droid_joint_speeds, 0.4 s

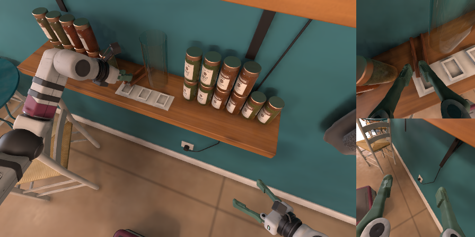R joints 16 44 60 -76 73 -82, 499 -311 833, 46 73 -50, 81 -58 -9, 100. L joints 61 29 57 -148 78 -8, 695 219 987, 65 -13 -75, -19 -98 0, 16. Torso joints 686. Camera 315 -125 1479, 49 18 -86, 36 -93 1

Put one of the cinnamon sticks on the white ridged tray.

[0.00, 0.00, 0.01, 0.00, 0.00, 0.00, 0.00, 0.00, 0.01, 0.00, 0.01, 0.00, -0.01, 0.84, 0.000]
